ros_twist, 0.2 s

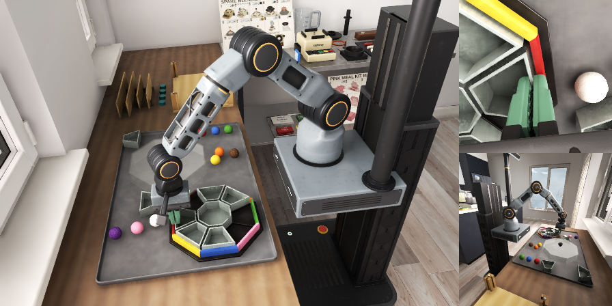R 517 176 45, 0 0 -100, 100 1 0, 2. Base. Camera 419 869 753, -7 -80 -59, -99 12 -5

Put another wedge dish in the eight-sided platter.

twist: {linear: {x: 0.000, y: 0.000, z: 0.000}, angular: {x: 0.00, y: 0.00, z: 0.00}}
gripper: {position: 0.014}
cmd_vel: {linear: {x: 0.000, y: 0.000}, angular: {z: 0.00}}
